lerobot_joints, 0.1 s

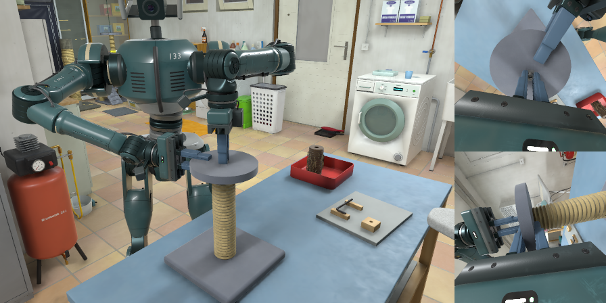R joints 82 20 -109 93 -59 -26 -127, 540 125 275, 51 86 -1, -1 -1 -100, 18. L joints 101 28 -96 72 -81 92 -63, 562 165 296, 1 1 -100, -96 29 -1, 11. Torso joints 461. Base. Camera 1275 79 587, -92 12 -36, 14 99 -1
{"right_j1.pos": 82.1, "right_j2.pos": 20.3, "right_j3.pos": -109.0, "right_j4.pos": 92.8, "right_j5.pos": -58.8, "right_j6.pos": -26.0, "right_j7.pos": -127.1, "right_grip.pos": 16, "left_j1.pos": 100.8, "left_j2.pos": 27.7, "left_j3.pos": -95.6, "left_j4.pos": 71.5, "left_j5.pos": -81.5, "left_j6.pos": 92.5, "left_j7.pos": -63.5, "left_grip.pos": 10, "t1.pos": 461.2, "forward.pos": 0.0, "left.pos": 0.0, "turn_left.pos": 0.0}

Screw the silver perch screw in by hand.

{"right_j1.pos": 82.1, "right_j2.pos": 20.4, "right_j3.pos": -109.0, "right_j4.pos": 93.0, "right_j5.pos": -59.0, "right_j6.pos": -26.3, "right_j7.pos": -127.2, "right_grip.pos": 0, "left_j1.pos": 100.7, "left_j2.pos": 27.7, "left_j3.pos": -95.3, "left_j4.pos": 72.1, "left_j5.pos": -81.1, "left_j6.pos": 92.6, "left_j7.pos": -93.9, "left_grip.pos": 0, "t1.pos": 461.3, "forward.pos": 0.1, "left.pos": 0.1, "turn_left.pos": 0.0}
